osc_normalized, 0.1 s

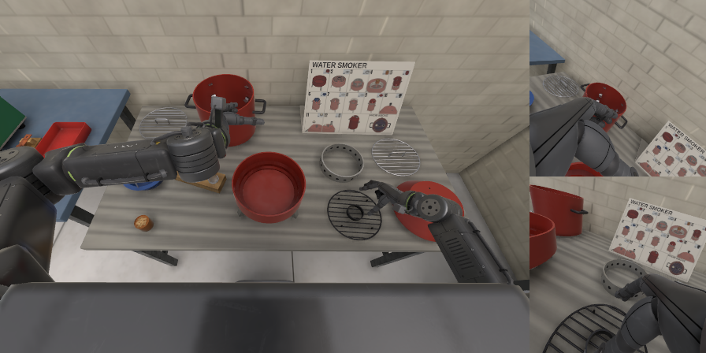R 411 -336 118, 0 43 -90, 100 0 0, 77, tips 13 -6 104, 19 82 107, 5 85 105, -9 34 55, -18 33 50. L 497 43 407, 56 -74 -37, -72 -66 22, 81, tips 13 10 103, 18 -89 104, 3 -89 105, -11 -90 102, -24 -88 86. Base. Head 0 59. Camera 120 -1 754, 51 0 -86, 0 -100 0

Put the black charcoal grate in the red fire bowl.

[-0.003, -0.003, -0.052, 0.000, 0.000, 0.000, -0.93, 0.000, 0.000, 0.000, 0.000, 0.000, 0.000, 0.000, 0.000, 0.000, 0.000, 0.000, 0.000, 0.000, 0.000, 0.000, 0.000, 0.000, 0.000, 0.000, 0.000, 0.000, -1.00, 0.000, 0.000, 0.000, 0.000, 0.000, 0.000, 0.000, 0.000, 0.000, 0.000, 0.000, 0.000, 0.000, 0.000, 0.000, 0.000, 0.000, 0.000, 0.000, 0.000]
